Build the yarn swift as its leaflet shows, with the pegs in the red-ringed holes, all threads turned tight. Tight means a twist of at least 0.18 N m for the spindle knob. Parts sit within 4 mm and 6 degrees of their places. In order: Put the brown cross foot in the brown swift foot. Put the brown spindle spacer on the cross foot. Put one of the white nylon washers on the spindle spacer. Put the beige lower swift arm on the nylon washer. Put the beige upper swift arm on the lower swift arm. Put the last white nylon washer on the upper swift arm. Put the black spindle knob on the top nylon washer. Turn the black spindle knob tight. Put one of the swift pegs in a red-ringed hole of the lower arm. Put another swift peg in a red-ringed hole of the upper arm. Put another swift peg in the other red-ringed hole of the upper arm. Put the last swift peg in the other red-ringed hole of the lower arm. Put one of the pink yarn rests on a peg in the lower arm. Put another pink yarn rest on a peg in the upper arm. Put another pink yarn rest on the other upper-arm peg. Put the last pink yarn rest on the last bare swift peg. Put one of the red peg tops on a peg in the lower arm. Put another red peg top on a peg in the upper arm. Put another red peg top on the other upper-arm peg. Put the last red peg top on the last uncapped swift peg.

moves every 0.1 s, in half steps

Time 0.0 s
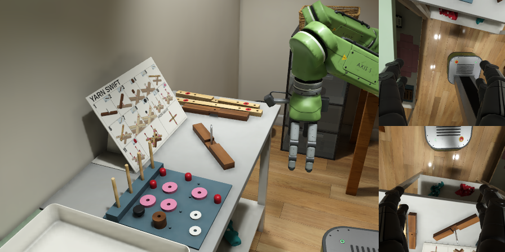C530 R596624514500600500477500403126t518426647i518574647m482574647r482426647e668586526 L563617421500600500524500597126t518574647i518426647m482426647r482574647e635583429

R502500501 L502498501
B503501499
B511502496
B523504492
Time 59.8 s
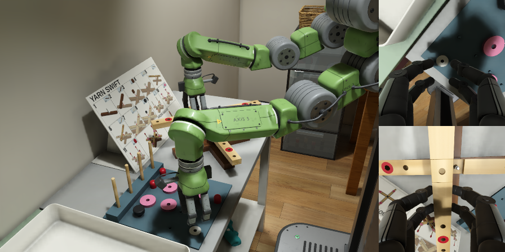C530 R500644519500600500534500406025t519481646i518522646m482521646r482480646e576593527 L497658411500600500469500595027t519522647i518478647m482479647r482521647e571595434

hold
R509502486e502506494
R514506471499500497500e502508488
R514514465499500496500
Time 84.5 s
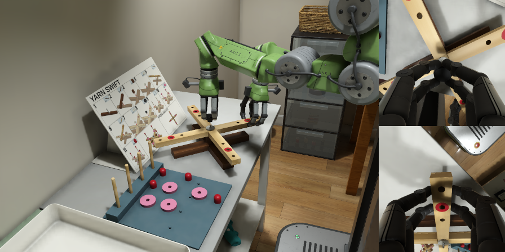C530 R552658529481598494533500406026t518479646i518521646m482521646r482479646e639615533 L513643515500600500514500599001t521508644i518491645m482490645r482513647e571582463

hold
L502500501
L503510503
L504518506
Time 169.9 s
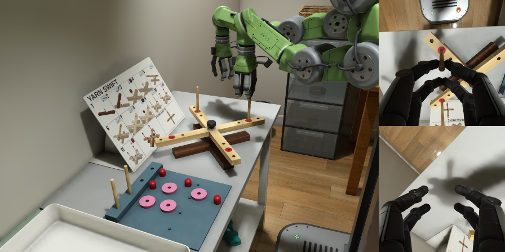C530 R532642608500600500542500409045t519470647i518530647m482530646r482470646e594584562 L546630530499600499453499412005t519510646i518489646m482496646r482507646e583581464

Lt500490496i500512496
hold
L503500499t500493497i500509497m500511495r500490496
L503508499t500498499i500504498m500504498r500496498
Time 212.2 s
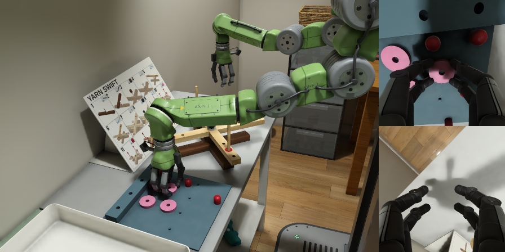C530 R532649608500600500542500409045t519470647i518530647m482530646r482470646e594592562 L478671455500600500553500585026t519521648i518478648m482478648r482522648e553593446

Lt499492496i500511495m500512495r500489495
L504502499
L504496499m500510497
L504490499
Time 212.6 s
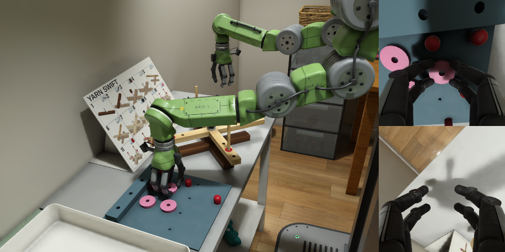C530 R532649608500600500542500409045t519470647i518530647m482530646r482470646e594592562 L478672455500600500553500585025t519520646i518479646m482479646r482522646e553593446

L503482499
L507476505t500493498
L516470514500502500500
L532466528500508500500
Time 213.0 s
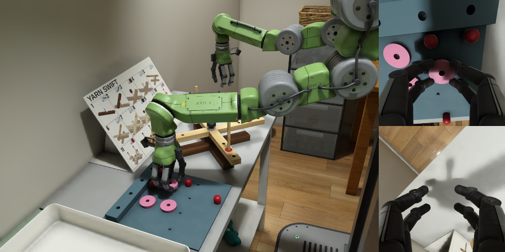C530 R532649608500600500542500409045t519470647i518530647m482530646r482470646e594592562 L480667456500600500553500585025t519520646i518479646m482479646r482522646e555592446

L551460543500516500500
L565454557500522500500
L571452563500526500500
L574452566501528498500
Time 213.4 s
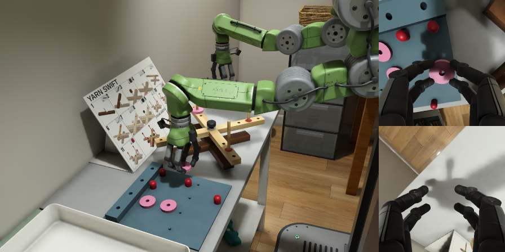C530 R532649608500600500542500409045t519470647i518530647m482530646r482470646e594592562 L492658467499600500565501576025t519520646i518479646m482479646r482522646e567591448

L574452568501528498500
L574452568501528498500e542492506
L574454566501528498500e539502505
Re497500501 L576454567501528498500e532510505
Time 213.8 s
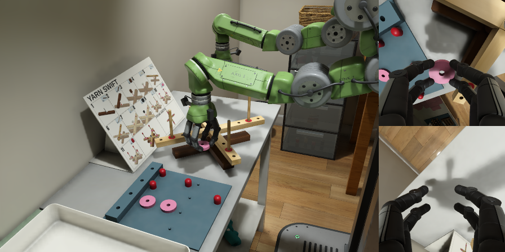C530 R532649608500600500542500409045t519470647i518530647m482530646r482470646e594592562 L505649480499600500578501563025t519520646i518479646m482479646r482522646e578590449

L575452569501528498500
L575452569499530497500
L576454567499530496500
L576454567501528496500
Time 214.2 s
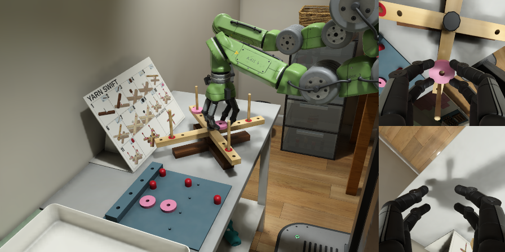C530 R532649608500600500542500409045t519470647i518530647m482530646r482470646e594592562 L523638496499600499590501543025t519520646i518479646m482479646r482522646e584587450

L576454567501528498500
L576452567501528498500
L575452569501528498500
L570456565501526498500
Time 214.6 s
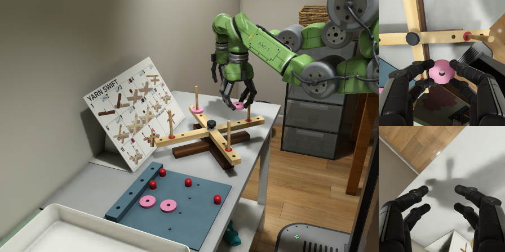C530 R532649608500600500542500409045t519470647i518530647m482530646r482470646e594592562 L539628511499600500597501524025t519520646i518479646m482479646r482522646e586585453

L564460559501522498500
L552468546501516498500
L537476532501508498500
L522486516501504498500
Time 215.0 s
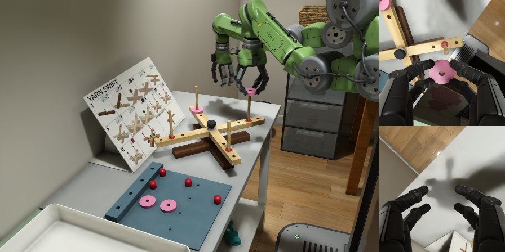C530 R532649608500600500542500409045t519470647i518530647m482530646r482470646e594592562 L550621521499600499599501512025t519520646i518479646m482479646r482522646e586584458

L509494505
hold
hold
hold
hold
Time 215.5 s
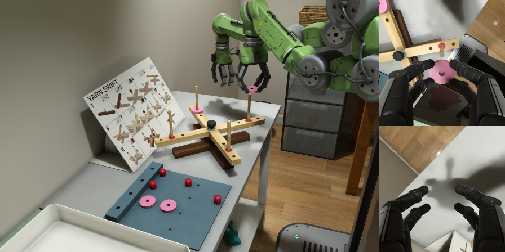C530 R532649608500600500542500409045t519470647i518530647m482530646r482470646e594592562 L551620522500600500599500511025t519520646i518479646m482479646r482522646e586584458

hold
L501498496
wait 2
L501500496
hold
L500502506
L498508523
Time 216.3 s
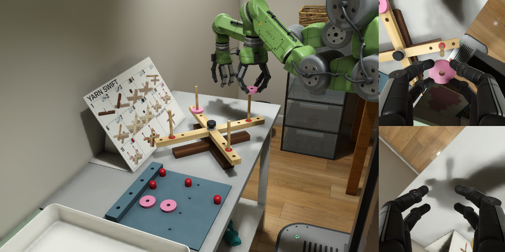C530 R532649608500600500542500409045t519470647i518530647m482530646r482470646e594592562 L551621523500600500599500511025t519520646i518479646m482479646r482522646e585584459

L498516529
L498520525
L498520516
L501518504
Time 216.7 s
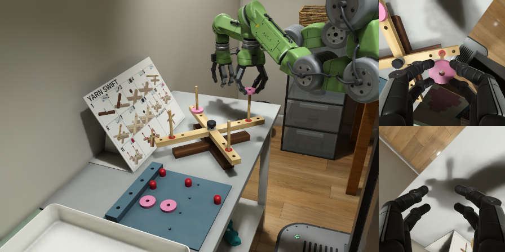C530 R532649608500600500542500409045t519470647i518530647m482530646r482470646e594592562 L550624528500600499599500511025t519520646i518479646m482479646r482522646e584586463

L503514499
L501514496
L501520496
L501530496
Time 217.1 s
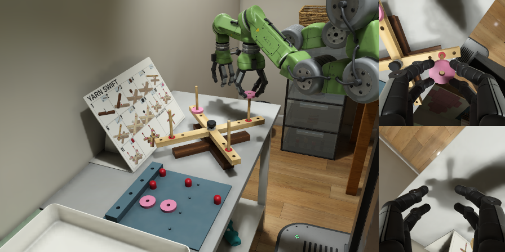C530 R532649608500600500542500409045t519470647i518530647m482530646r482470646e594592562 L550629528500600500599500511025t519520646i518479646m482479646r482522646e584589463

L501544498e503516491
L501564498
L501576496
L501578496
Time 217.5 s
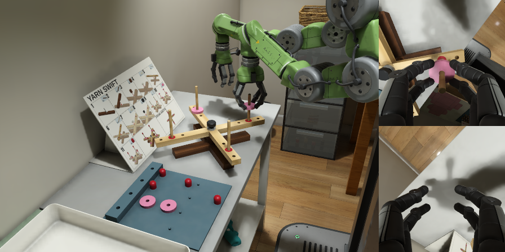C530 R532649608500600500542500409045t519470647i518530647m482530646r482470646e594592562 L550641528500600499599500511025t519520646i518479646m482479646r482522646e585594461

L501568496
L501548498
L501528498
hold
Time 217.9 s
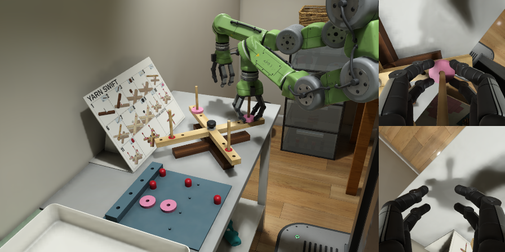C530 R532649608500600500542500409045t519470647i518530647m482530646r482470646e594592562 L550653528500600500599500511025t519520646i518479646m482479646r482522646e585599460

hold
hold
hold
L503504497t500497499i500505499m500506499r500495499
Lt500499500i500501500m500501500r500499500
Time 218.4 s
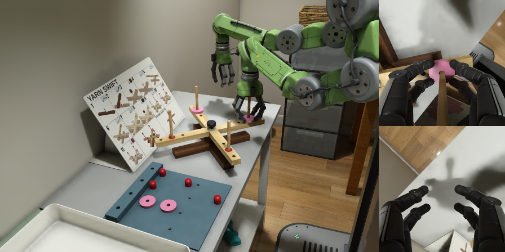C530 R532649608500600500542500409045t519470647i518530647m482530646r482470646e594592562 L550653528500600500599500511025t519520646i518479646m482479646r482522646e585599460

Lt500501500i500499500m500499500r500501500
L501502496t500502500i500499500m500498500r500502500
Lt500502500i500498500m500498500r500502500
L501498496t500503500i500497500m500497500r500503500
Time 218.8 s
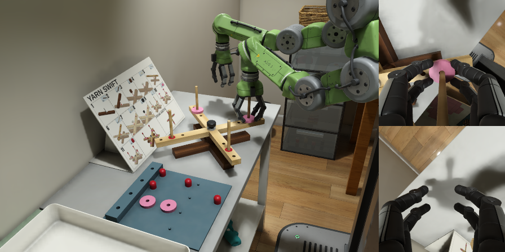C530 R532649608500600500542500409045t519470647i518530647m482530646r482470646e594592562 L550653528500600500599500511029t519523647i518477647m482476647r482524647e585599460

L501480496t500509500i500490500m500491500r500509500
L501458496500498500500i500492500m500492500r500508500
L499430496500496500500t499506500r500505500
L496408494500492500500
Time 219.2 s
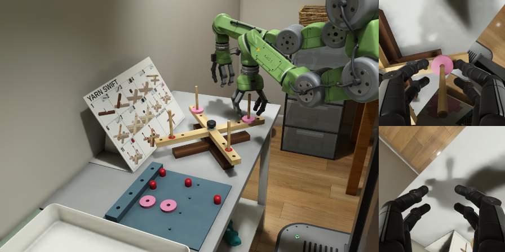C530 R532649608500600500542500409045t519470647i518530647m482530646r482470646e594592562 L550647528500600500599500512045t519530647i518470647m482469647r482531647e585595461

L482398491500484500500i500499500e486452516
L464398487500478500500t500501500
L443410480500474500500
L425428472498474499500e464456517
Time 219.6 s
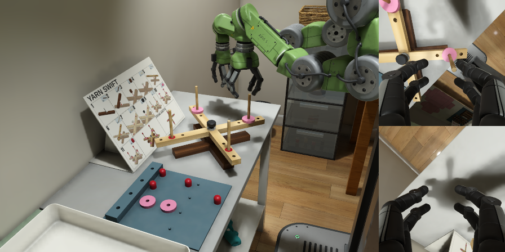C530 R532649608500600500542500409045t519470647i518530647m482530646r482470646e594591562 L542624526500600501596500527047t518532647i518468647m482468647r482532647e582584463

L408454466498476499500
L398478464500476500500
L398500458500474500500
L401512450499474502500
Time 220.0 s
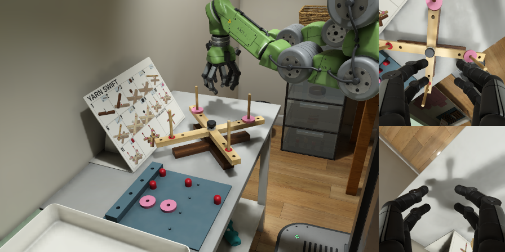C530 R532649608500600500542500409045t519470647i518530647m482530646r482470646e594591562 L521618519501600500590499544048t518532647i518468647m482468647r482532647e572580466

L409522438499476502500
L421528428501476503500e468512482
L436536418501474503500e483516471
L450542408499474502500e491520465
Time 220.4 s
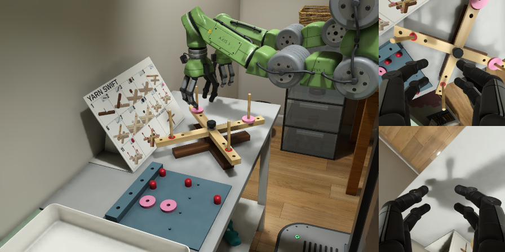C530 R532649608500600500542500409045t519470647i518530647m482530646r482470646e594591562 L504624504501600500580499560048t518532647i518468647m482468647r482532647e565581462

Re497498501 L464546403499476502500e503530463
L476548400499476502500
L486550400499474502500
L489550399499474502500
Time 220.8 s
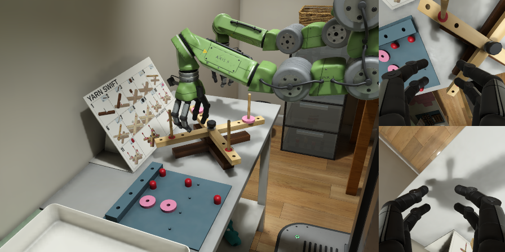C530 R532649608500600500542500409045t519470647i518530647m482530646r482470646e594591562 L497634483501600500567499574048t518532647i518468647m482468647r482532647e567588453

L486548400499476502500
L480548400499476502500
L473548402497474501500
L468546404498474499500
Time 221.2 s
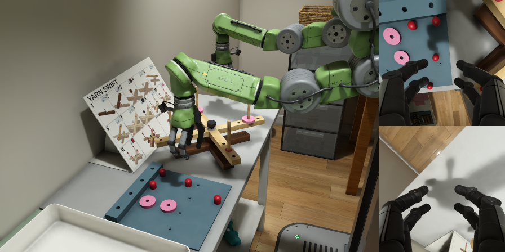C530 R532649608500600500542500409045t519470647i518530647m482530646r482470646e594591562 L493645462500600500552500585048t518532647i518468647m482468647r482532647e568593447

L461544406500476500500
L456542408499476502500
L455538416499480502500
L457530430499486502500
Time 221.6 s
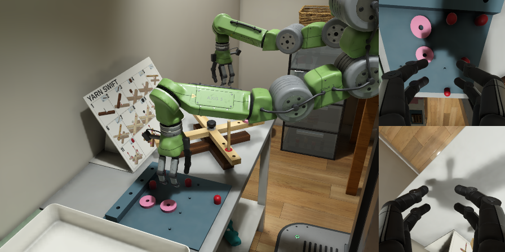C530 R532649608500600500542500409045t519470647i518530647m482530646r482470646e594591562 L484654443501600501537499593048t518532647i518468647m482468647r482532647e561595442

L465520449499492504500
L477512469
L490504486
Le492510499
